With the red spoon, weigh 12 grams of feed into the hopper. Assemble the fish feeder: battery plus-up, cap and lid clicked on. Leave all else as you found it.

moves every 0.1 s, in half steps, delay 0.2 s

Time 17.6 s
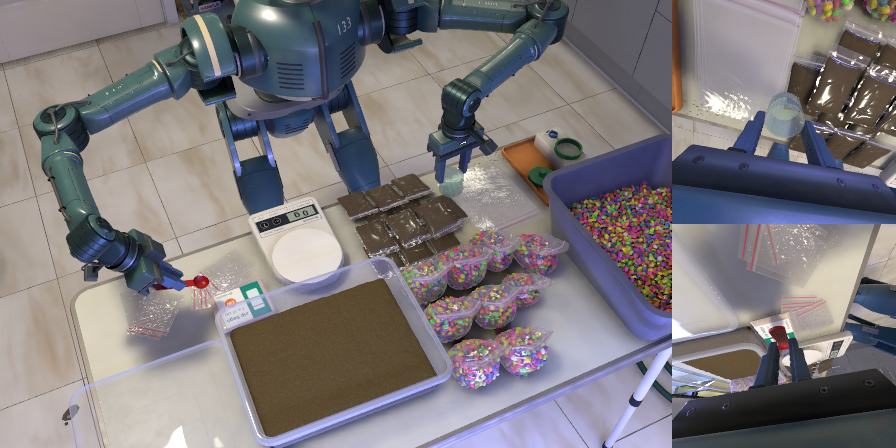C549 R425777457549585520463500593015e365734514 L555787534500600500411500454051e607726588

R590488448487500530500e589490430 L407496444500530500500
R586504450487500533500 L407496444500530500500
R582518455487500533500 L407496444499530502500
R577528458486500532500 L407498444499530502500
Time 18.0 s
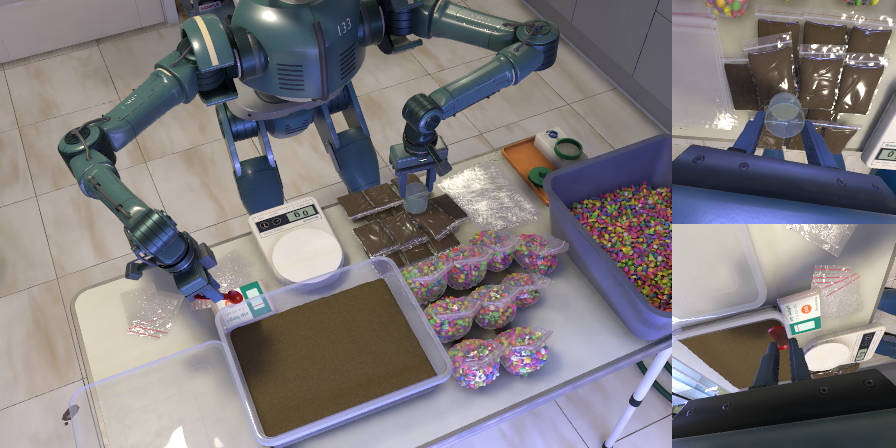C549 R444772446529595512463500593015e383733498 L534786522500600500403500475051e596725564

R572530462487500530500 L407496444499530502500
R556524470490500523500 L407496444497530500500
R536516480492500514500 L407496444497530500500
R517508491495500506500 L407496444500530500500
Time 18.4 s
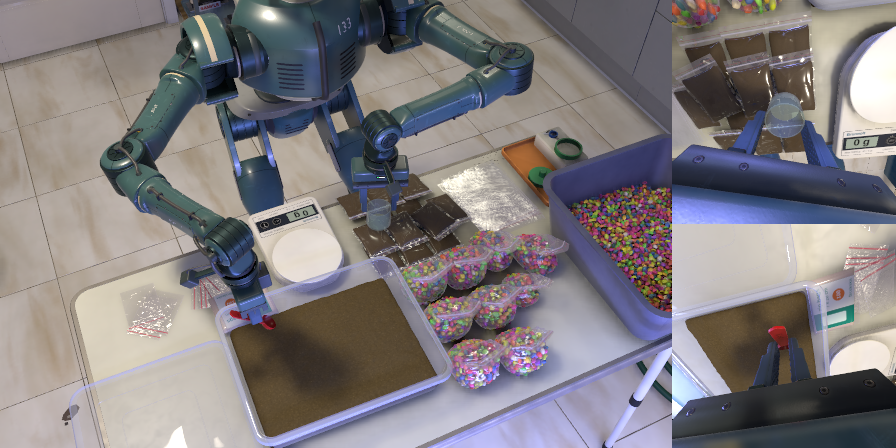C549 R460776438508600504463500593015e405732488 L517786511500600501400500495051e580725546

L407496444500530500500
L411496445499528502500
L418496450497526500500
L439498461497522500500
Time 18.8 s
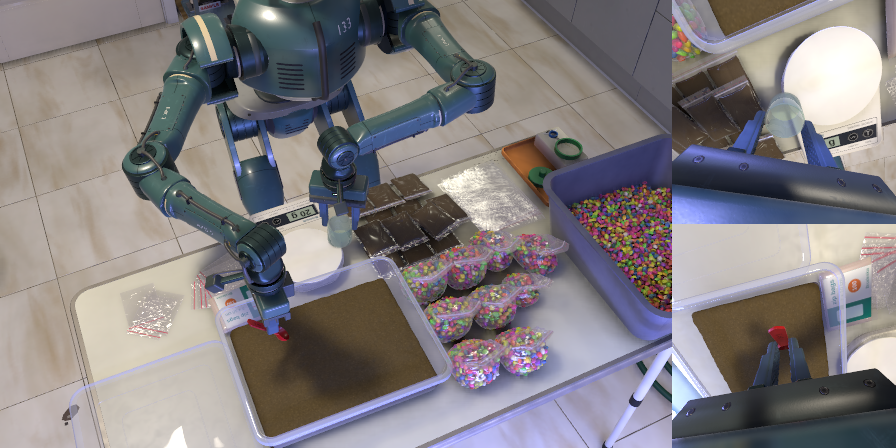C549 R467779434499600499463500593015e413731486 L494785498500600501402500520051e559726534

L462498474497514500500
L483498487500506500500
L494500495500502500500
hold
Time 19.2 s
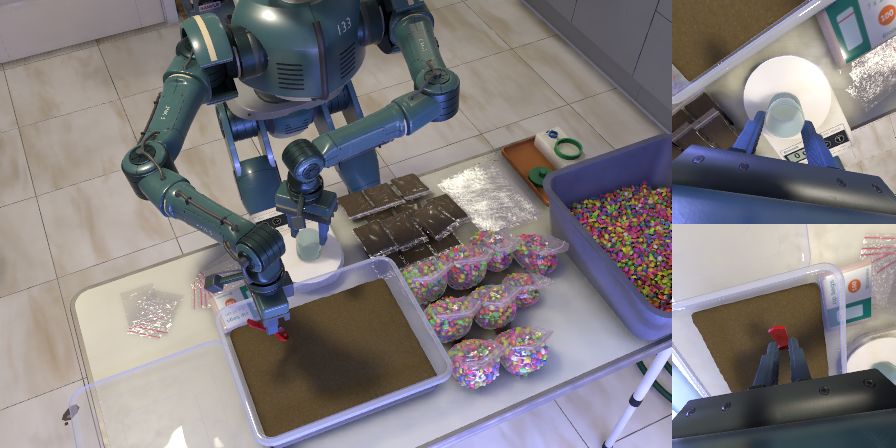C549 R467779434499600499463500593015e412731486 L480784490500600500406500535050e543726530

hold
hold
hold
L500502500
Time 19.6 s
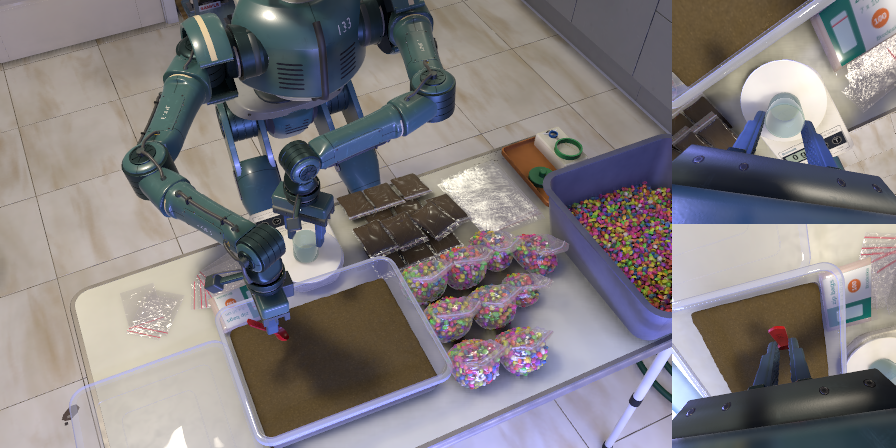C549 R467779434499600499463500593015e412731486 L479784489500600500407500536050e542726530

L501504498500500500512
hold
hold
hold
hold
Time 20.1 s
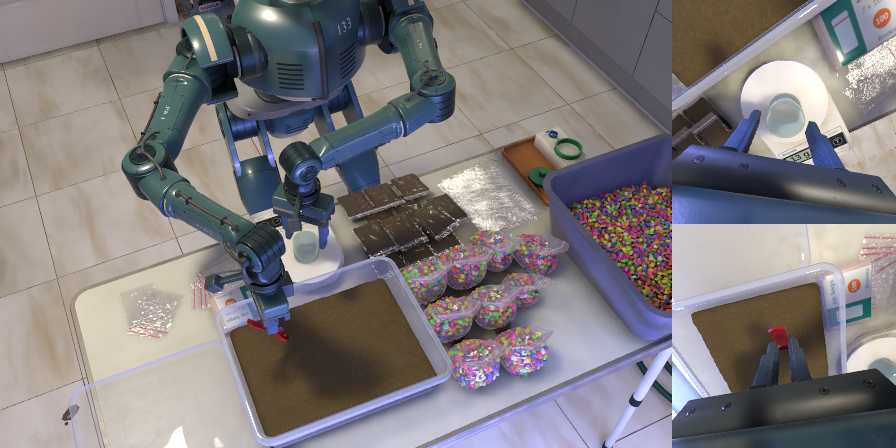C549 R467779434499600499463500593015e412731486 L479785489500600500407500536062e542727530

hold
L500498500
L499486502
L498474503
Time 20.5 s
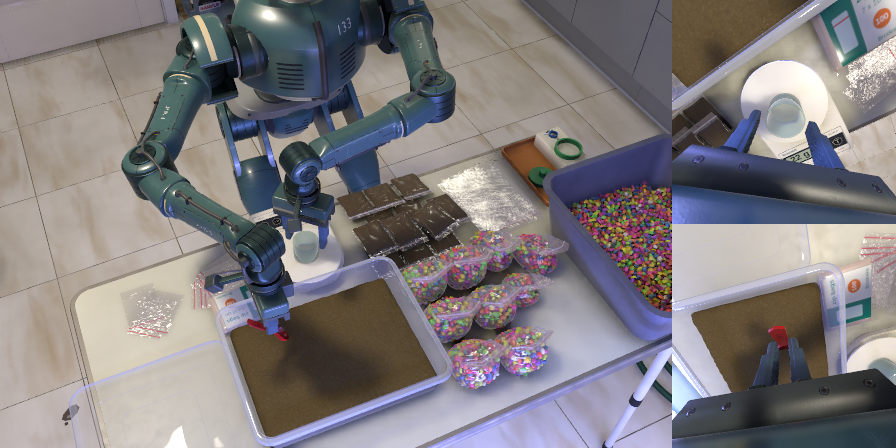C549 R467779434499600499463500593015e412731486 L479785489500600500407500536062e542727530

L489476511
L476482522500500500460
R502506501 L462492534500500500460
R503514502 L456500542500500500460
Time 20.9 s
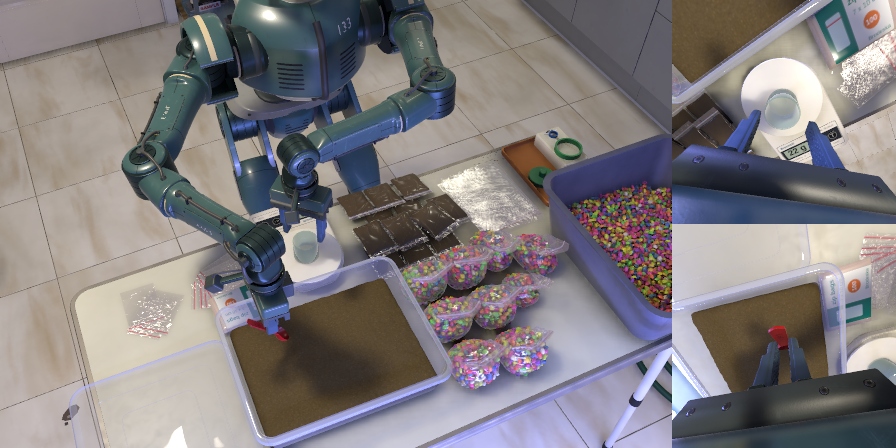C549 R467779434499600499463500593015e412731486 L478780490500600500407500536062e542725530

R506524502 L452506546500500500460
R508532503 L453508545500500500460
R512536504 L456516542
R514538505 L459526537
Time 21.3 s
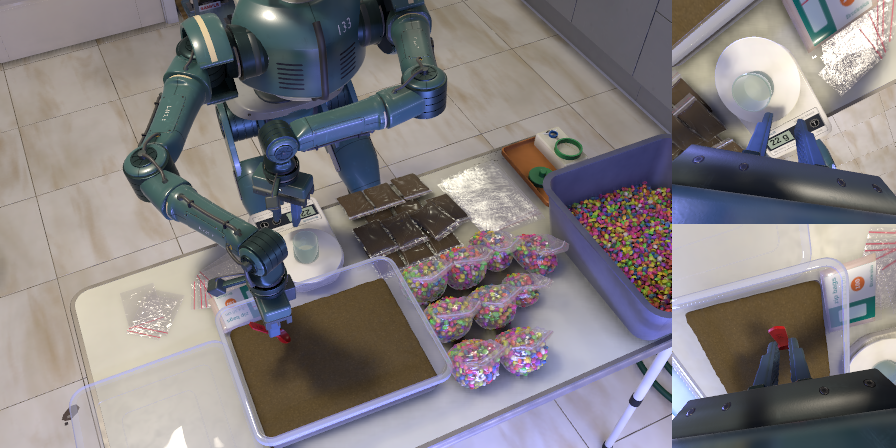C549 R467783435499600500463500593015e413733486 L468780499500600500407500536027e538724530

R514536505 L465534533
R514532505501500498500 L470540530
R516520505502500497500 L475542523
R518508506503500492500 L478542519
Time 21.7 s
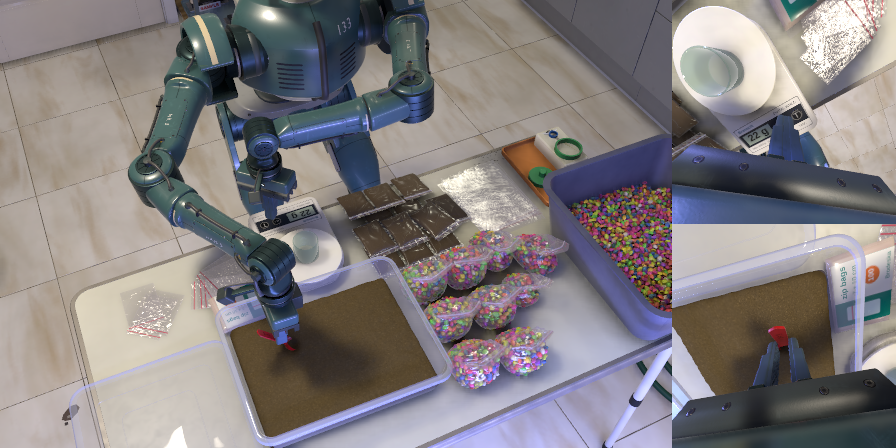C549 R470790436499600500463500593015e414737486 L460786507500600500407500536000e532726529

R520506507505500486500 L486534512
R520506507507500480500e492504501 L492526507
R509506504513500467500 L498520503
R498504499519500452500 L500518500
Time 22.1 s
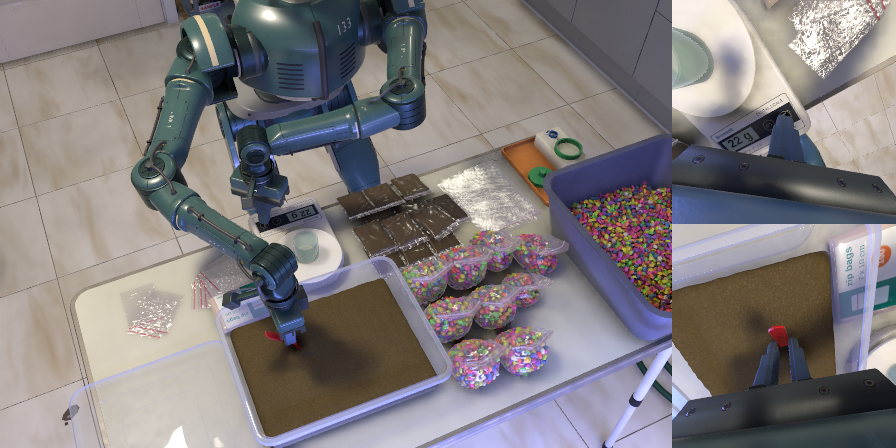C549 R474793437506600503463500593015e415739486 L456794511500600500407500536000e528731529

R494504498523500440500 L501512498
R498500499523500437500 L500502500
R502496501522500441500 L500488500
R504490501520500447500 L503472500
